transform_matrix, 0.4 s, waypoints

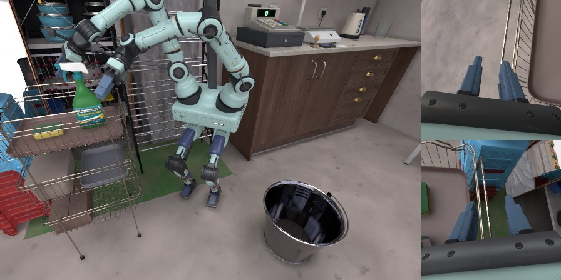R 285 -547 874, 29 -68 -67, -62 -67 41, 45. L 400 -223 859, 81 -8 -59, -52 -56 -64, 29. Camera 903 351 1133, -79 -26 -56, -34 94 4
right matrix: 0.729 -0.623 0.285 0.285 -0.303 -0.667 -0.681 -0.547 0.614 0.410 -0.675 0.874; gripper: 0.045
left matrix: 0.274 -0.523 0.807 0.400 -0.826 -0.558 -0.081 -0.223 0.493 -0.644 -0.585 0.859; gripper: 0.029

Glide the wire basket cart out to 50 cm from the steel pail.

right matrix: 0.731 -0.620 0.283 0.266 -0.306 -0.670 -0.677 -0.531 0.609 0.408 -0.680 0.844
left matrix: 0.276 -0.524 0.806 0.399 -0.824 -0.561 -0.082 -0.251 0.495 -0.642 -0.586 0.840
